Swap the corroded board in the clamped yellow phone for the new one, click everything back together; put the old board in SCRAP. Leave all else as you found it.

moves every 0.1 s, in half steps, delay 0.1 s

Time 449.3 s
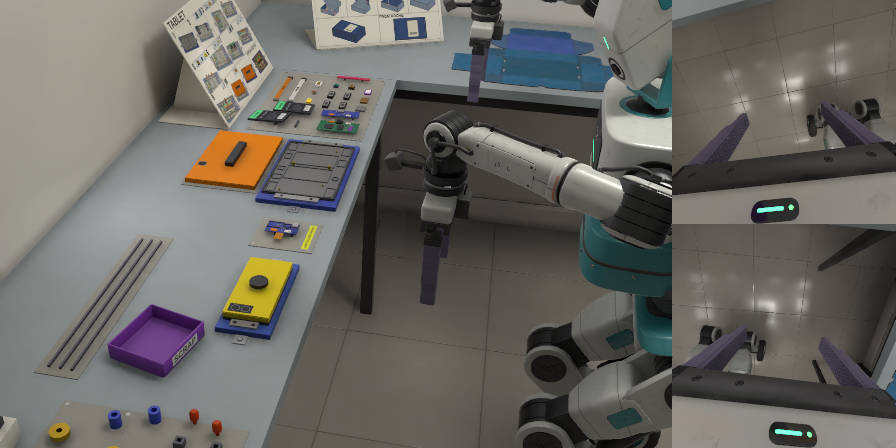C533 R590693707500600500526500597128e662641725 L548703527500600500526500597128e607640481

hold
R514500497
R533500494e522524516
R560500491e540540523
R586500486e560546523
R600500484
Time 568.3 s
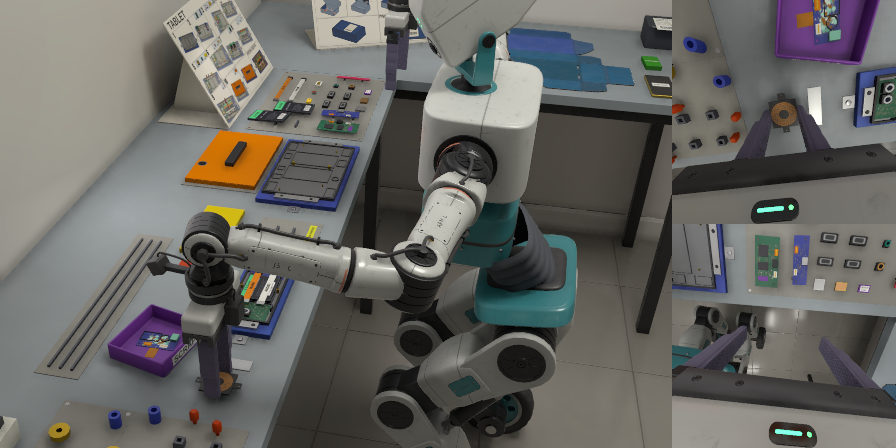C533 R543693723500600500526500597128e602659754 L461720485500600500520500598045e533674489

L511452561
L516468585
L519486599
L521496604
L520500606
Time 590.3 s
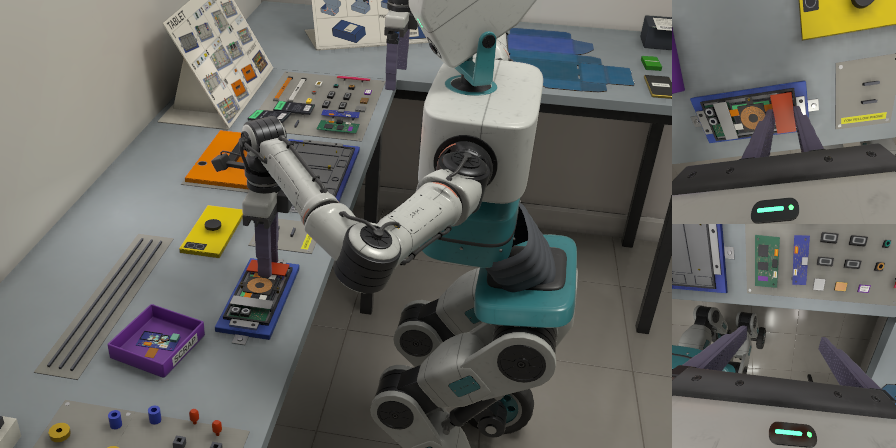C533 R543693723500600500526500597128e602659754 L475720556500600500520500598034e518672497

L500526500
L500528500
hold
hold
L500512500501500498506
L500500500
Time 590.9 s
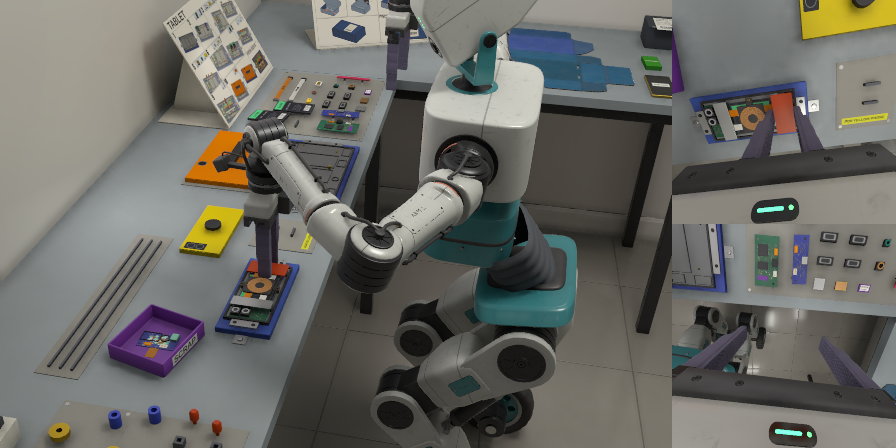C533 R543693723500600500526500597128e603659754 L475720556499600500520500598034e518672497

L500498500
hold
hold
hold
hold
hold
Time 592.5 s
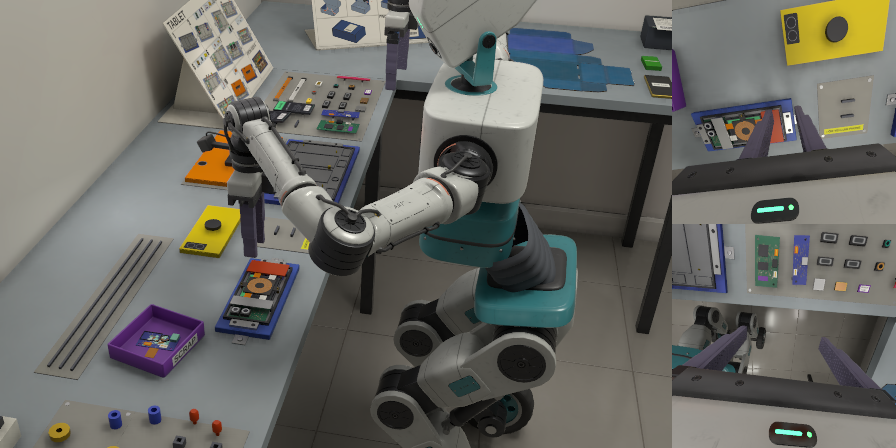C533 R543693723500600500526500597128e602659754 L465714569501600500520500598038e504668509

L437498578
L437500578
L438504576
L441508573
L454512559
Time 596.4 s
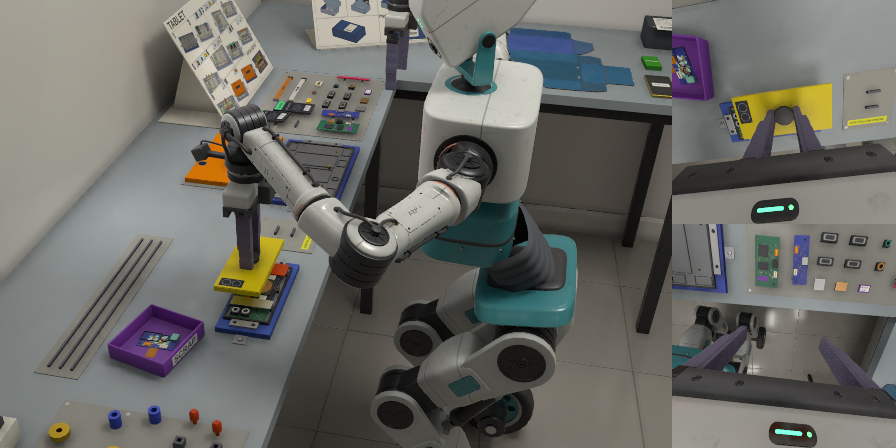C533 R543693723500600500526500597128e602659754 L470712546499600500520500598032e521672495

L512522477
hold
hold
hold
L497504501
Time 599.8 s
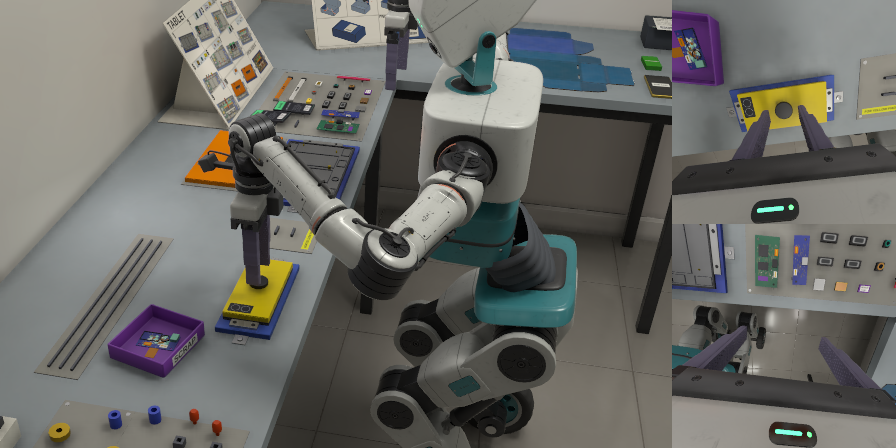C533 R543693723500600500526500597128e602659754 L472710542500600500520500598050e523672494

L521440513e500460504
L522448514e507452503
L523454516e510456502
L527462518e507468503
L522476514e506482500
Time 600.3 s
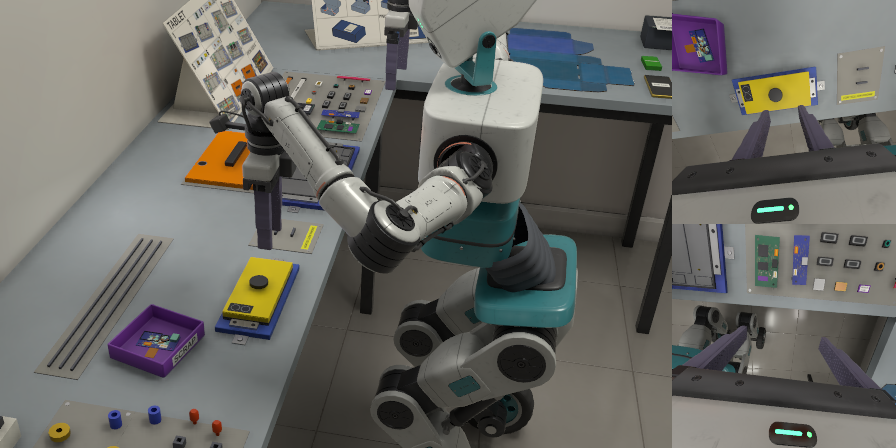C533 R543693723500600500526500597128e602659754 L479694546500600500520500598050e524660496

L510490507e504490500
hold
hold
hold
hold
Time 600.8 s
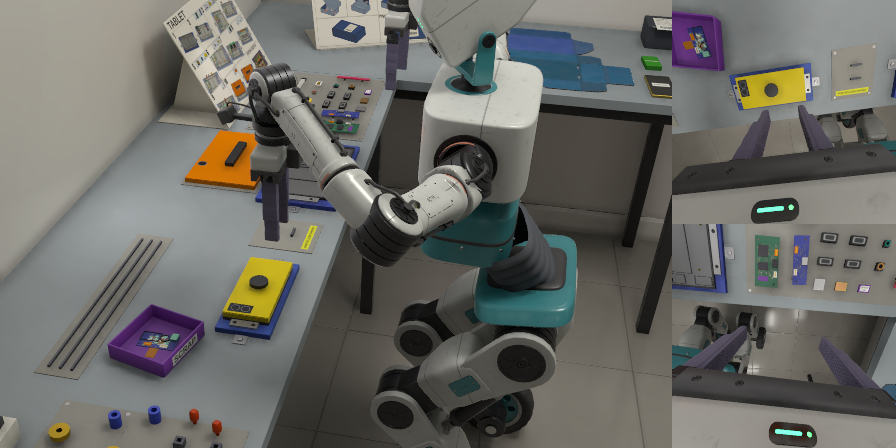C533 R543693723500600500526500597128e602659754 L480692547500600500520500598050e524658496

hold
hold
hold
hold
hold
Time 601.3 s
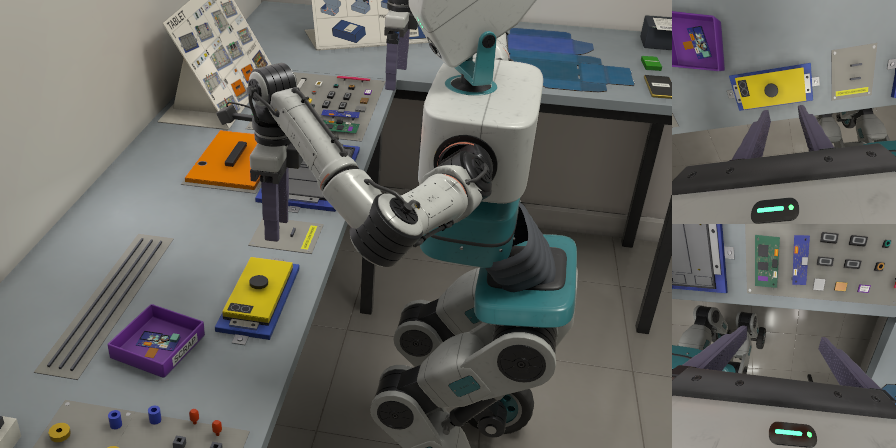C533 R543693723500600500526500597128e602659754 L480692547500600500520500598050e524658496

done
